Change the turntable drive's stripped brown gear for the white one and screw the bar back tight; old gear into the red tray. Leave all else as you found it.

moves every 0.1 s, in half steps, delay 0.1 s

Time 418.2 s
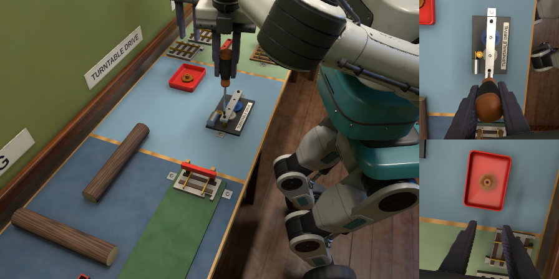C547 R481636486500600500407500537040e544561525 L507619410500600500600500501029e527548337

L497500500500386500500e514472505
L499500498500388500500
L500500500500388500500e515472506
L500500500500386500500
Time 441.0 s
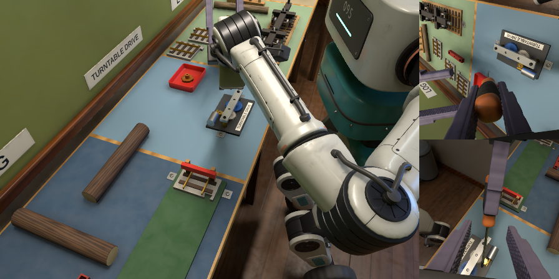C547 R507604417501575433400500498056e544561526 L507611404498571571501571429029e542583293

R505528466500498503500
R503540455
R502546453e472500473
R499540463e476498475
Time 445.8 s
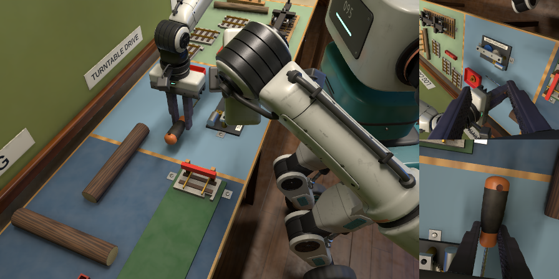C547 R477660403500600500408500538028e517568460 L508596364498571571501571429056e564580277

R500524500
R500508500
hold
hold
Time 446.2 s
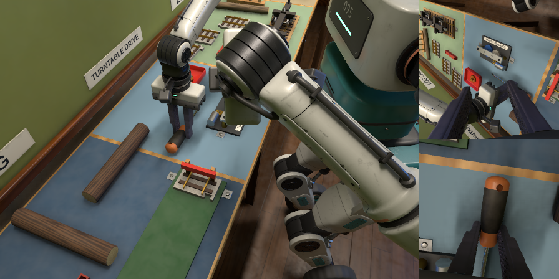C547 R477665403500600500408500538028e517570460 L508596364498571571501571429056e564580277

hold
hold
R500500500500500500524
hold
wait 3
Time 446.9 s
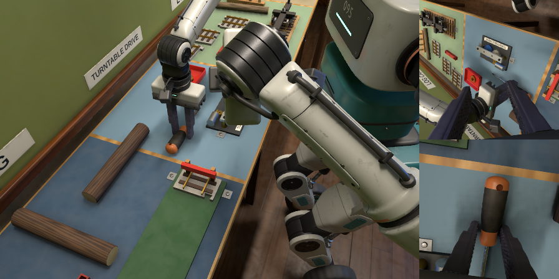C547 R477665403500600500408500538052e517570460 L508596364498571571501571429056e564580277

hold
R500484500
R500454500
R500426500500500500528e508456507
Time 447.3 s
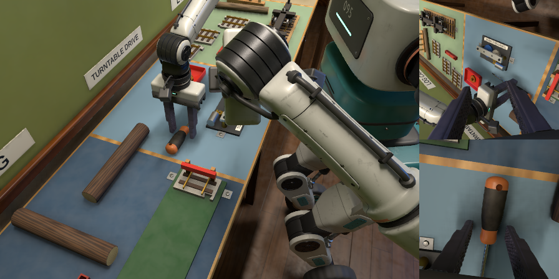C547 R477660403500600500408500538052e517567461 L508596364498571571501571429056e564580277

R501406502e511446504
R500402500e513450508
R500414500e511462504
R500444500e508476501
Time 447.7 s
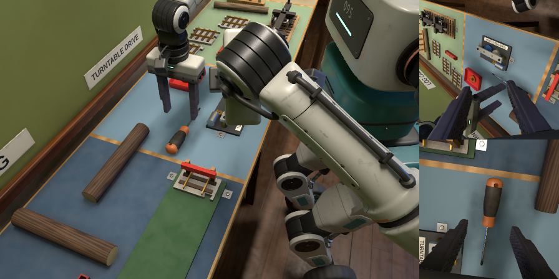C547 R477640403499600500408500538080e520556463 L508596364498571571501571429056e564580277

R500476500 Le504494499
hold
hold
hold
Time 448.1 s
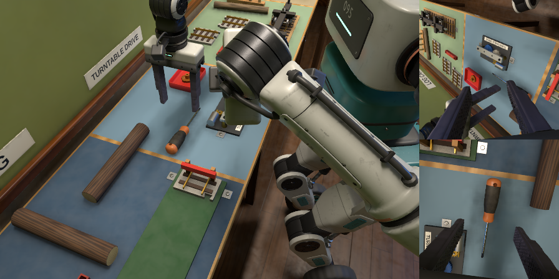C547 R477637403500600500408500538080e520555463 L508596364498571571501571429056e565580277

hold
hold
hold
hold
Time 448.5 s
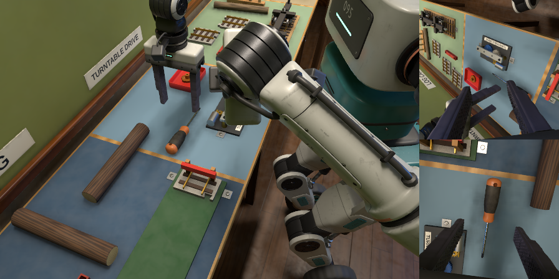C547 R477637403500600500408500538080e520555463 L508596364498571571501571429056e565580277

hold
hold
hold
hold
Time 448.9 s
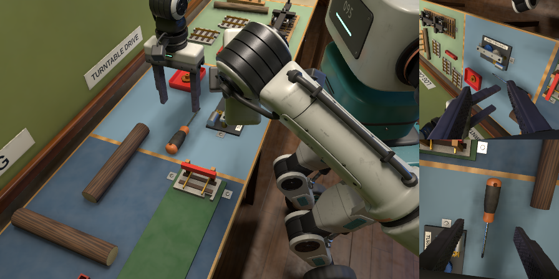C547 R477637403500600500408500538080e520555463 L508596364498571571501571429056e565580277

done
